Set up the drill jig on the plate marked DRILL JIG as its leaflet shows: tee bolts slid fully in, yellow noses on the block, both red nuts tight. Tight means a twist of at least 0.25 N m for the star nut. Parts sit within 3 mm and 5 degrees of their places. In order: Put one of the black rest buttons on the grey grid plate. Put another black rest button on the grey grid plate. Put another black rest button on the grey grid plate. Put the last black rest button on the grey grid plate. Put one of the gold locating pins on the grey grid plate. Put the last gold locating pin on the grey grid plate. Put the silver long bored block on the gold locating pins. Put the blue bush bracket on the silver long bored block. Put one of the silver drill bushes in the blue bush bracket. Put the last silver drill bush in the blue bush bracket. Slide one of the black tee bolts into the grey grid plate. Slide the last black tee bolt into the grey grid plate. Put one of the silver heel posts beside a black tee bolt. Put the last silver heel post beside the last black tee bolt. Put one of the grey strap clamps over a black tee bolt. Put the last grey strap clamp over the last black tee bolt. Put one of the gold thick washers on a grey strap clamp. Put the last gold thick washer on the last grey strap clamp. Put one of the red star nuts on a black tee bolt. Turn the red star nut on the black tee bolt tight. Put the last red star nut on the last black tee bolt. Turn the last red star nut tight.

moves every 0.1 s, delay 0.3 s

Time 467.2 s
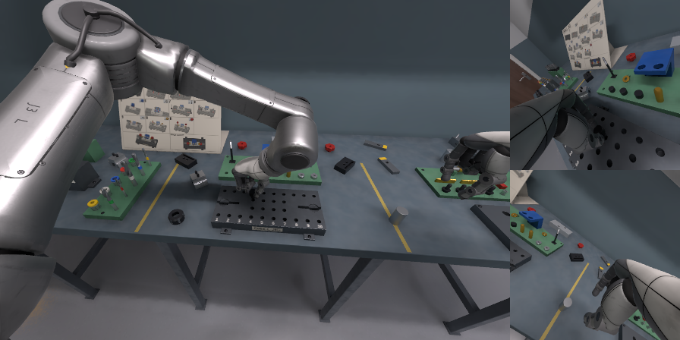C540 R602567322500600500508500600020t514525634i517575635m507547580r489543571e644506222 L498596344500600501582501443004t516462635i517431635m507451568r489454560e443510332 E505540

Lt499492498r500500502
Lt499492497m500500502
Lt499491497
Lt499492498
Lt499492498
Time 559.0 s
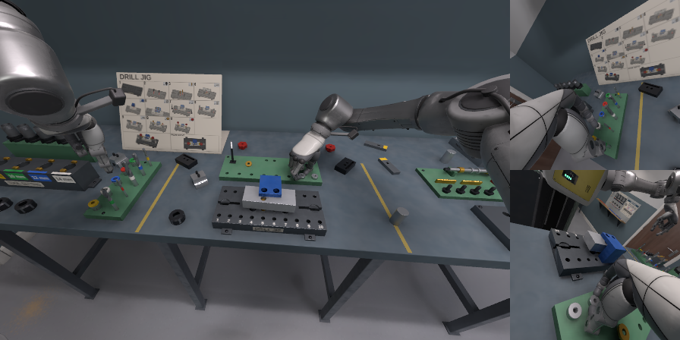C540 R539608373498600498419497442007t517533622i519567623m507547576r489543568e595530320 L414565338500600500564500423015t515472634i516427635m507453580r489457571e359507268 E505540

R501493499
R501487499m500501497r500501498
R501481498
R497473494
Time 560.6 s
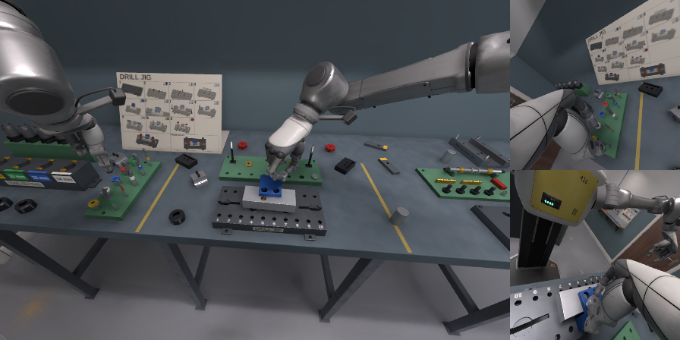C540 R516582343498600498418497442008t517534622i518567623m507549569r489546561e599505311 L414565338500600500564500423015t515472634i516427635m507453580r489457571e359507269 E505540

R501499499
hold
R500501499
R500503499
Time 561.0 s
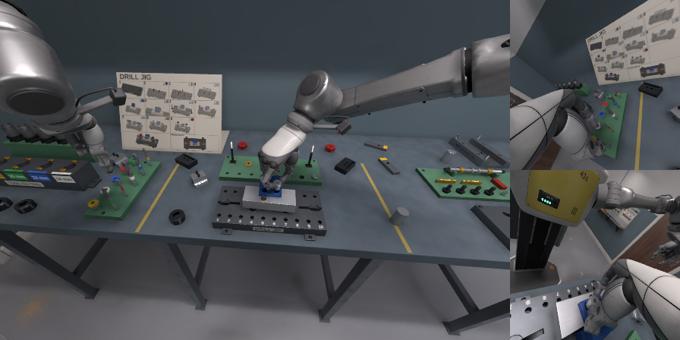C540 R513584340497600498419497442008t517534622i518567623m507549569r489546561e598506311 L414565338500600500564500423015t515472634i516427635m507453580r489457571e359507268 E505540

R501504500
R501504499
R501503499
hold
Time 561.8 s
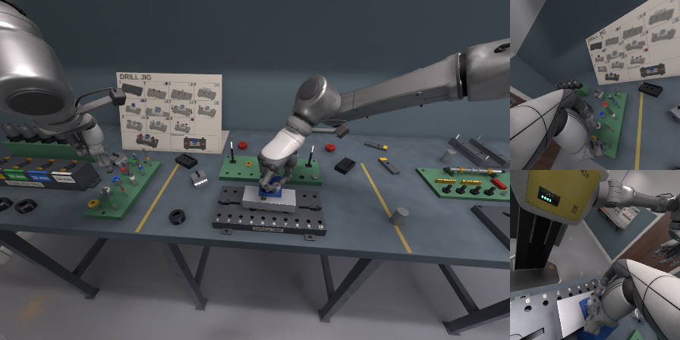C540 R513587340497600498419496442008t517534622i518567623m507549569r489546561e598507312 L414565338500600500564500423015t515472634i516427635m507453580r489457571e359507269 E505540

R501503499
R501502499501500499500
R500502499
R500501499
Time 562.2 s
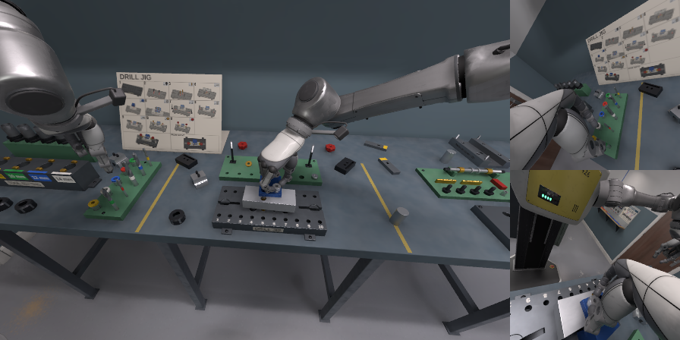C540 R513588340497600498419497442008t517534622i518567623m507549569r489546561e598508312 L414565338500600500564500423015t515472634i516427635m507453580r489457571e359507269 E505540

R501501499501500500500
hold
hold
Rt500504499i500497499
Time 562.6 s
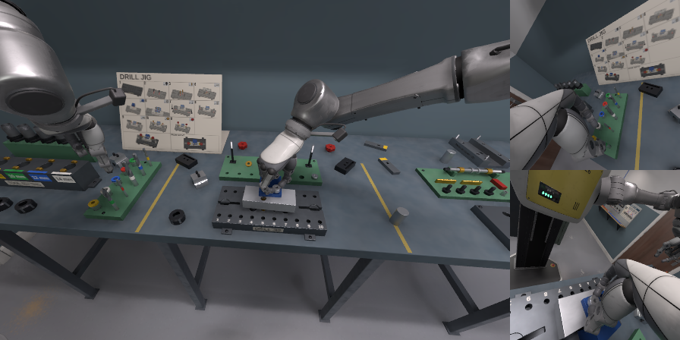C540 R513589340498600499419498442008t517534622i518567623m507549569r489546561e598508312 L414565338500600500564500423015t515472634i516427635m507453580r489457571e359507269 E505540

Rt500501500i500499500
Rt500499500i500501500
hold
Rt500499500
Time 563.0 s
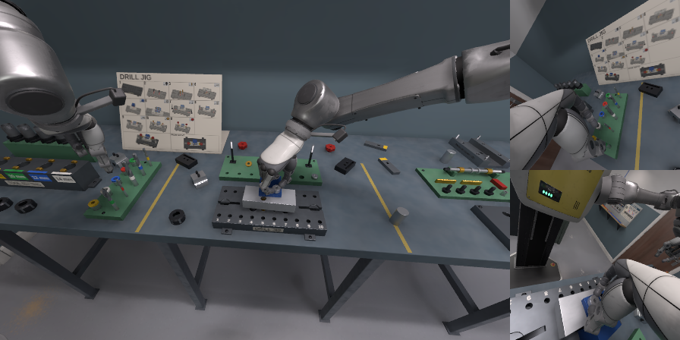C540 R513589340498600500419498442008t517534622i518567623m507549569r489546561e598508312 L414565338500600500564500423015t515472634i516427635m507453580r489457571e359507269 E505540

Rt500499500i500501500
Rt500497500i500503500
Rt499494500i499508500m500499503r500499503
R501500498t499494500m500499507r500499505
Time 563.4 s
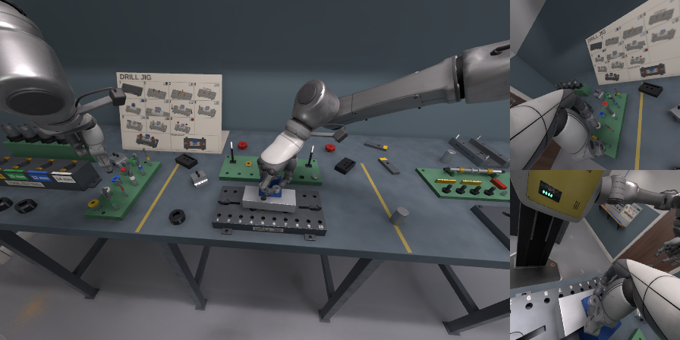C540 R513589340498600500419498442010t517532622i518568624m507549569r489546561e598508312 L414565338500600500564500423015t515472634i516427635m507453580r489457571e359507269 E505540

Rm500498508r500498507
Rm500500506r500499506
R501499499m500500505r500499504
Rt500499500r500500503
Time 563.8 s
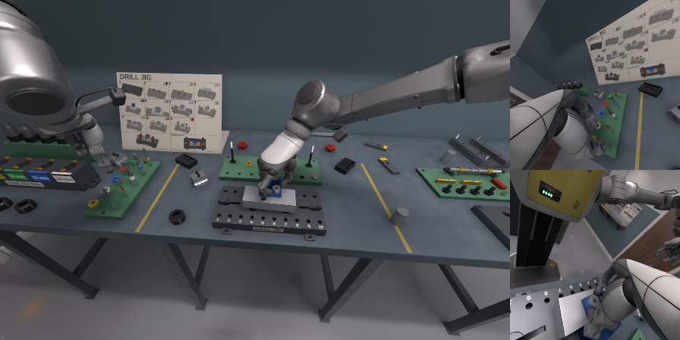C540 R513589340498600500419498442019t516527622i517576624m507547573r489545565e598508312 L414565338500600500564500423015t515472634i516427635m507453580r489457571e359507269 E505540

hold
Rr500500501
hold
R501497499
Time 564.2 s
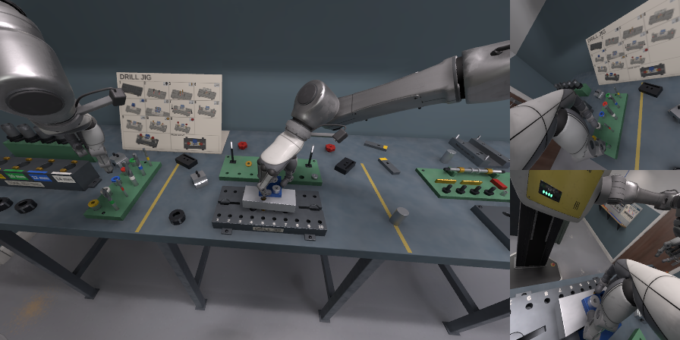C540 R513589340498600500419498442021t516525622i517577624m507547580r489544571e598508312 L414565338500600500564500423015t515472634i516427635m507453580r489457571e359507269 E505540

R501488499
R503479501
R514482511
R527491522t500501500
R537504530499499500500t500504499i500496499m500500499r500500499
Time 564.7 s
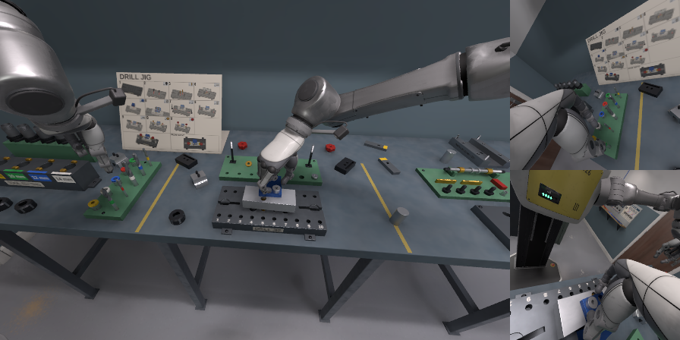C540 R514585340498600500419498442021t515525622i517577624m507547580r489544571e598506311 L414565338500600500564500423015t515472634i516427635m507453580r489457571e359507269 E505540

R541512534t500501500i500499500m500500501r500499500e505517505
R541517535499500500500e503519507
R540518534m500500501r500500501
R540519534500500500500
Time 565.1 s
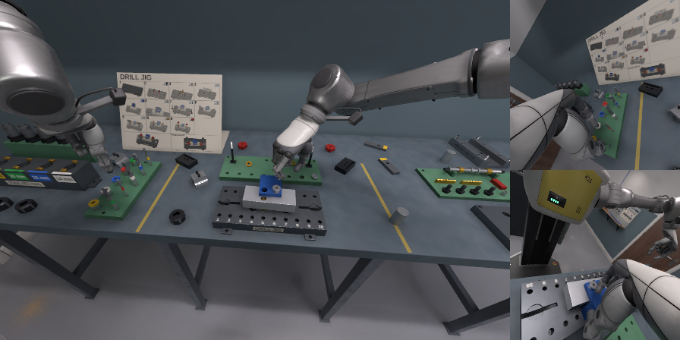C540 R527585352498600499419498441017t516527622i517574623m507547579r489544571e602509311 L414565338500600500564500423015t515472634i516427635m507453580r489457571e359507269 E505540

R539520532
R532519526
R523517519
R512510510
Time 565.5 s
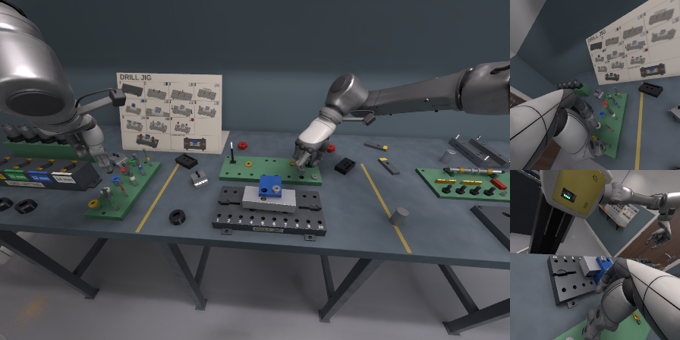C540 R543593367497600498419496442019t516526622i517575624m507547580r489543572e603520314 L414566338500600500564500423015t515472634i516427635m507453580r489457571e359507268 E505540

R504504502
hold
R501499498500500500500
hold
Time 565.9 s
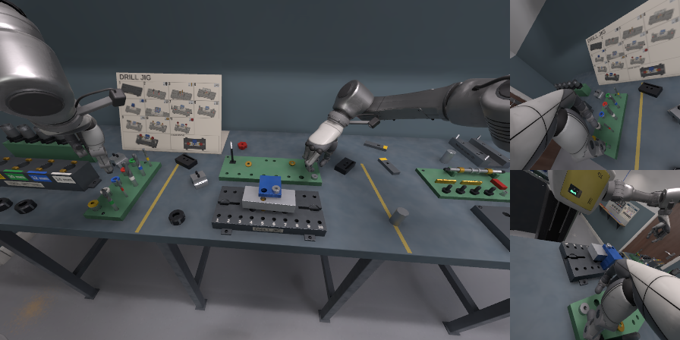C540 R550598372497600498419496442019t516526622i517575624m507547580r489544572e602525316 L414566338500600500564500423015t515472634i516427635m507453580r489457571e359507268 E505540

hold
R500507499
R499514499
R500518499
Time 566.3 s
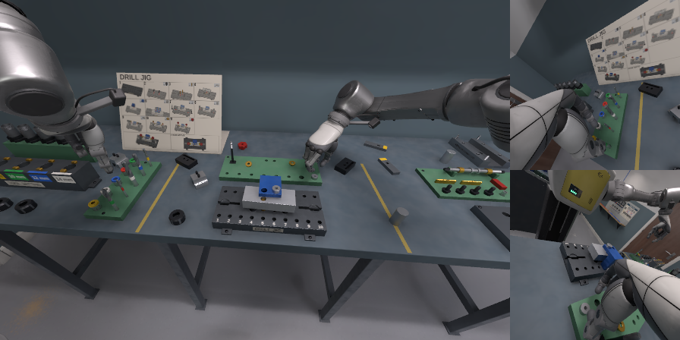C540 R550598372497600498419496442019t516526622i517575624m507547580r489544572e602525316 L414566338500600500564500423015t515472634i516427635m507453580r489457571e359507268 E505540

R501519499
R501516499
R500511499
R500505499
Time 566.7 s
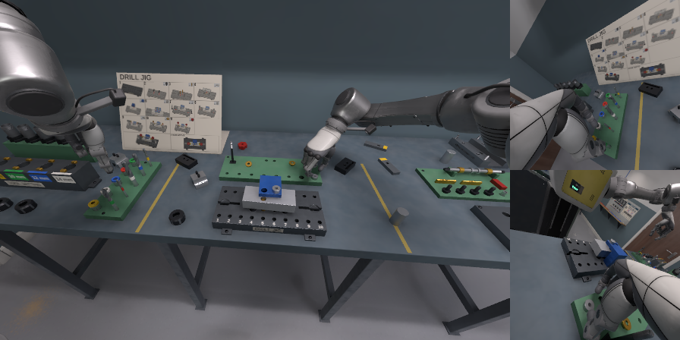C540 R550605372497600498419496442019t516526622i517575624m507547580r489544572e601529317 L414566338500600500564500423015t515472634i516427635m507453580r489457571e359507268 E505540

hold
Rt500501500i500498500
Rt501505500i501495500
R500501498
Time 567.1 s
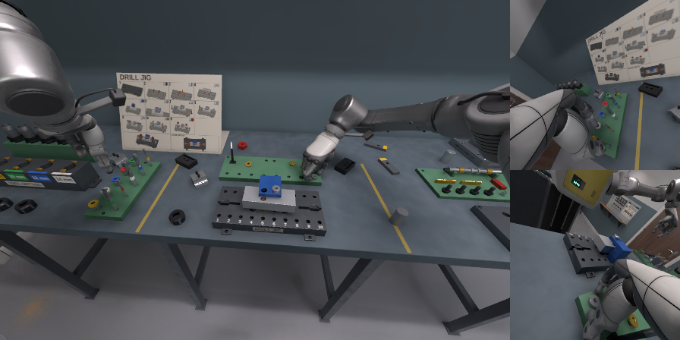C540 R550608373497600498419496442019t516526622i517575624m507547580r489544572e601531318 L414566338500600500564500423015t515472634i516427635m507453580r489457571e359507269 E505540

Ri501495500
Rt500504500i500495500
hold
Rt500504501i500496501
Rt500499501i500498501
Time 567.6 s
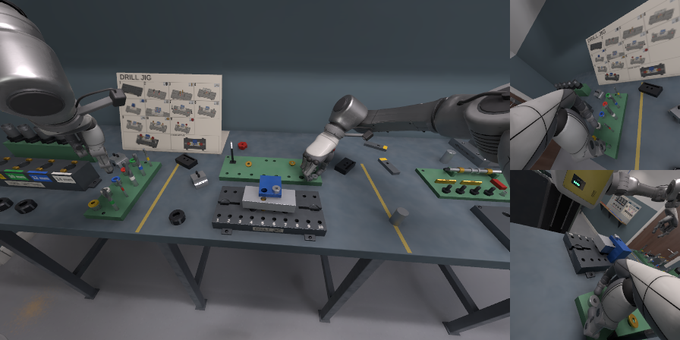C540 R549608372497600498419496442012t516530622i518571623m507547580r489544572e601531318 L414566338500600500564500423015t515472634i516427635m507453580r489457571e359507269 E505540

Rt500502500i500498499m500500499r500500499
Rt500504498i501495497m500500496r500500497
Ri501496498
Rt500505499i501495499m500500496r500500497
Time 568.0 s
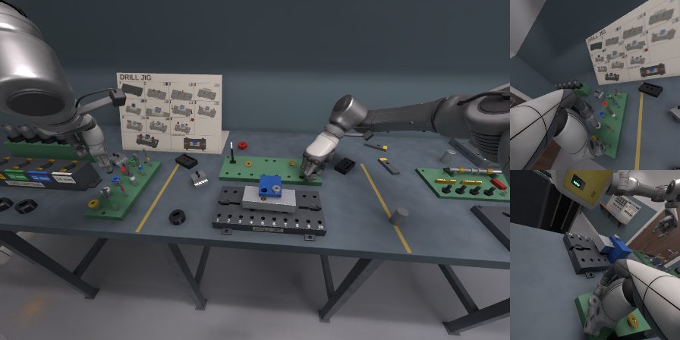C540 R549608372497600498419496442009t517532622i518567624m507547580r489544572e601531318 L414566338500600500564500423015t515472634i516427635m507453580r489457571e359507269 E505540

Rm500500497r500500497
Rm500500497r500500497
Rt500505499m500500497r500500497
hold
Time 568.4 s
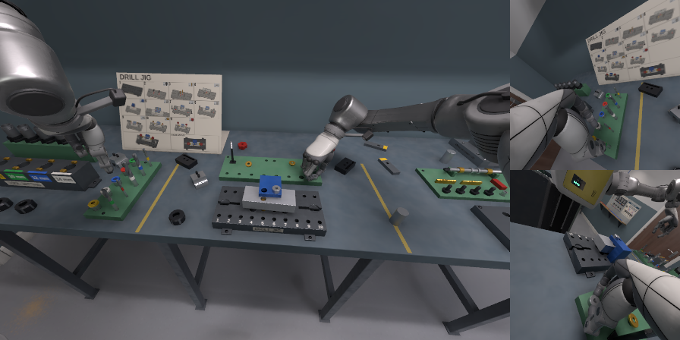C540 R549608372497600498419496442008t517533621i519566623m507547576r489544569e601531318 L414566338500600500564500423015t515472634i516427635m507453580r489457571e359507268 E505540

R501496499m500500497r500501497
R501491499
R501484499m500500497r500501497
R498479496e497486498
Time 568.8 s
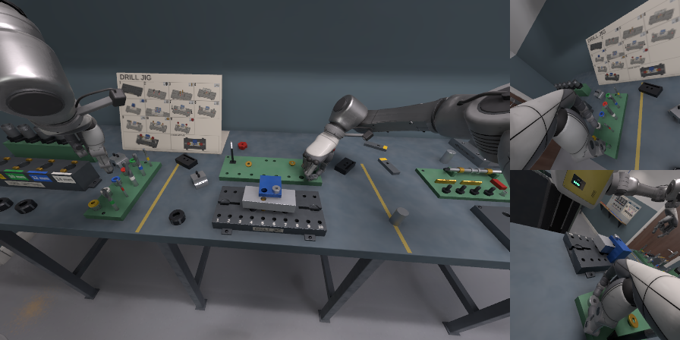C540 R549608372497600498419496442008t517532622i519566623m507547573r489544565e601531318 L414566338500600500564500423015t515472634i516427635m507453580r489457571e359507268 E505540

R487475488501497500500m500501498r500501498e495480498
R474474479500494500500
R465474474500492500500
R461475471500492500500
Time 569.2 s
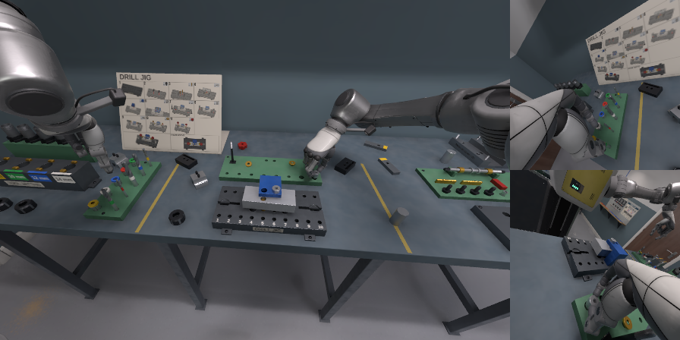C540 R548601371497600498419497441008t517533622i519566624m507547569r489545562e601524316 L414565338500600500564500423015t515472634i516427635m507453580r489457571e359507268 E505540

R460476470500491500500
R460476470499491500500
R460477470499491500500
R459478469499491501500
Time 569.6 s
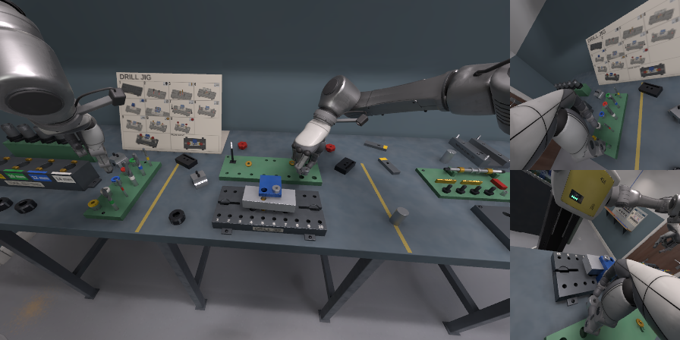C540 R536592362498600498425497434008t517533622i519566624m507548568r489546561e599517316 L414565338500600500564500423015t515472634i516427635m507453580r489457571e359507268 E505540

R459482468500491501500
R460489469500491501500e475490505
R472504478499493501500
R484515487499496501500
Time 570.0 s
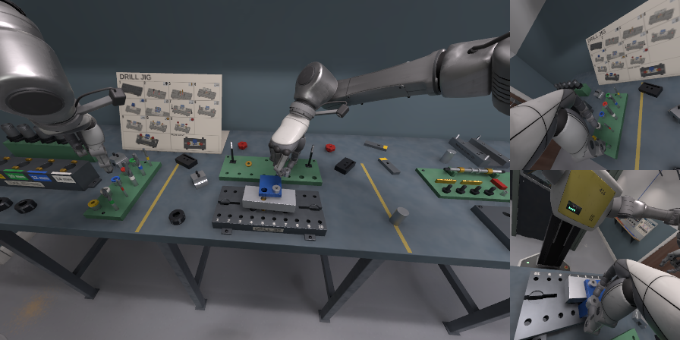C540 R516582348498600498436497423008t517533622i519566624m507548568r489546561e589508316 L414565338500600500564500423015t515472634i516427635m507453580r489457571e359507268 E505540

R495514494500498501500
hold
hold
hold
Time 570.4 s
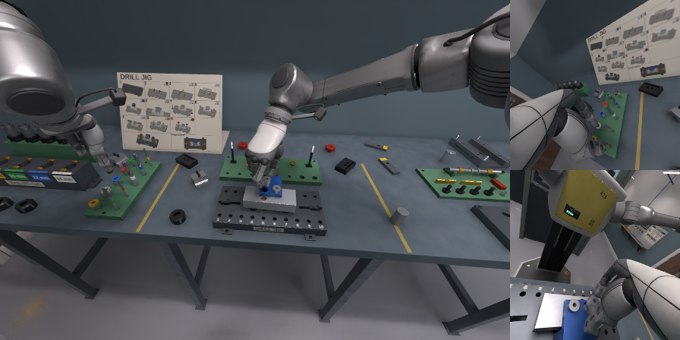C540 R506583341498600497443497418008t517533622i519566624m507548568r489546561e584508318 L414566338500600500564500423015t515472634i516427635m507453580r489457571e360507269 E505540

R500500499
R500501499
R500502499
R501503499
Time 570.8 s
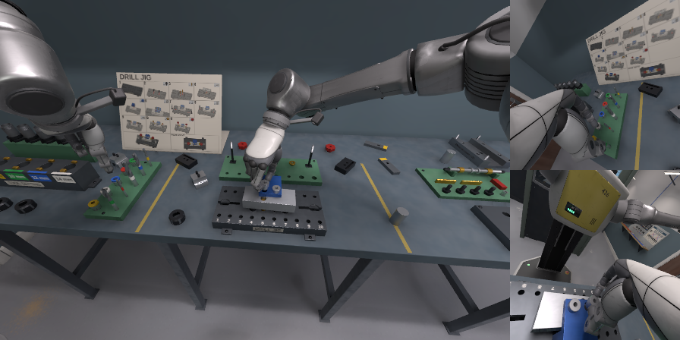C540 R505585340498600498443497418008t517533622i519566624m507548568r489546561e584509318 L414565338500600500564500423015t515472634i516427635m507453580r489457571e359507269 E505540

R501503499
R501502498
R501501498
R501501499
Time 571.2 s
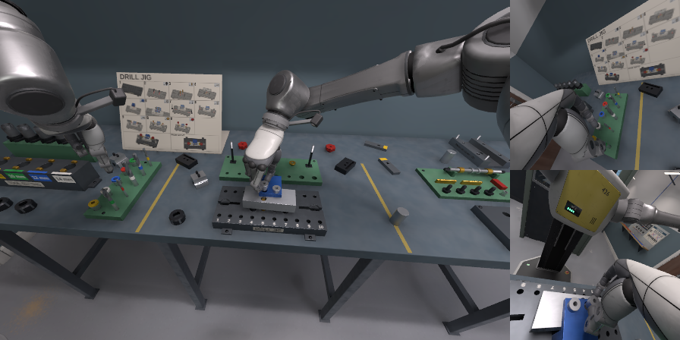C540 R505586340498600498443497418008t517533622i519566624m507548568r489546561e584509318 L414565338500600500564500423015t515472634i516427635m507453580r489457571e359507269 E505540

R501501499
R501502499499500500500
R501503499
R501503499
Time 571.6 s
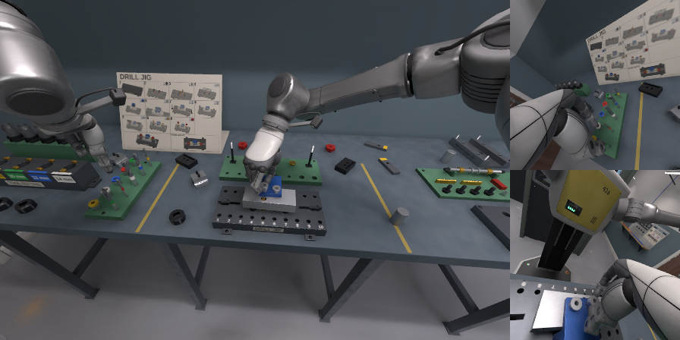C540 R505587340498600498443497418008t517533622i519566624m507548568r489546561e584510319 L414565338500600500564500423015t515472634i516427635m507453580r489457571e359507269 E505540

R501502499499500500500
R501501499
R501501500
R501501500
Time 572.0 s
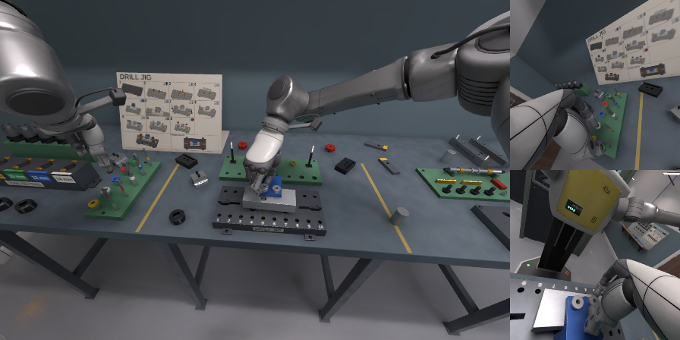C540 R505588340498600497443496418008t517533622i519566624m507548568r489546561e583511319 L414565338500600500564500423015t515472634i516427635m507453580r489457571e359507269 E505540

R501500501
hold
hold
hold
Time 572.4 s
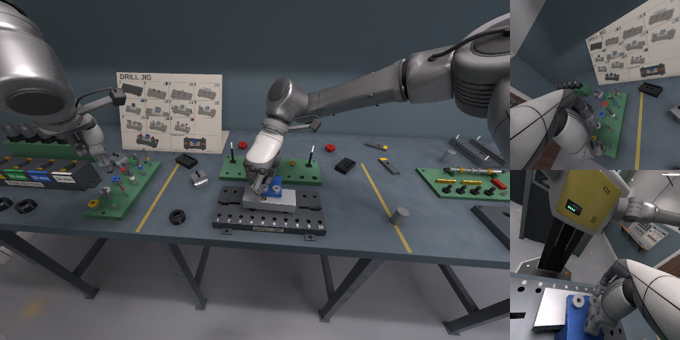C540 R505589340498600495443495418008t517533622i519566624m507548568r489546561e583512320 L414565338500600500564500423015t515472634i516427635m507453580r489457571e359507269 E505540

Rt500502500i500497499
Rt500499500i500499500
Ri500501500
Rt500499500
Rt500499500i500501500
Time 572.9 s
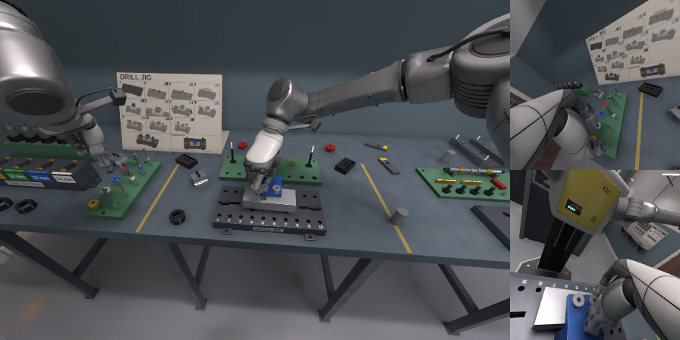C540 R505589341498600496443495418008t517533622i518567624m507548568r489546561e583512320 L414565338500600500564500423015t515472634i516427635m507453580r489457571e359507269 E505540

Rt500498500
Rt499495500i499505499m500500501r500500501
Rt499493500i499509499m500499506r500499505
Rt499495500m500498508r500498507
